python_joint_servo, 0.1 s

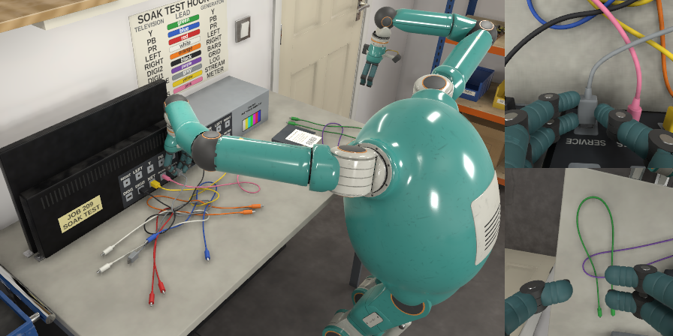R joints 109 119 -76 126 111 -88 -72, 341 -405 1051, 11 2 -99, -25 97 -1, 26, tips 0 -22 130, 12 21 131, -12 21 130. L joints 98 53 -78 65 91 -79 -56, 640 242 896, 10 -1 -99, -1 100 -1, 13, tips 0 14 145, 12 -16 147, -12 -16 147. Torso joints 441. Base. Camera -332 1072 1785, 51 -64 -57, -78 -63 1
right.servo_j([1.900, 2.082, -1.329, 2.196, 1.936, -1.545, -1.264])
right.gripper.move(0.026)
right.move_thumb(0.000, -0.022, 0.130)
right.move_index(0.012, 0.021, 0.131)
right.move_middle(-0.012, 0.021, 0.130)
left.servo_j([1.719, 0.929, -1.354, 1.137, 1.594, -1.386, -0.974])
left.gripper.move(0.013)
left.move_thumb(0.000, 0.014, 0.145)
left.move_index(0.012, -0.016, 0.147)
left.move_middle(-0.012, -0.016, 0.147)
torso.move(0.441)
base.move(0.000, 0.000, 0.000)

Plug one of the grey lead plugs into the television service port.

right.servo_j([1.900, 2.080, -1.329, 2.195, 1.936, -1.544, -1.264])
right.move_index(0.012, 0.021, 0.130)
left.servo_j([1.719, 0.926, -1.353, 1.130, 1.592, -1.382, -0.977])
left.gripper.move(0.000)
left.move_thumb(0.000, -0.001, 0.138)
left.move_index(0.012, -0.005, 0.143)
left.move_middle(-0.012, -0.004, 0.143)
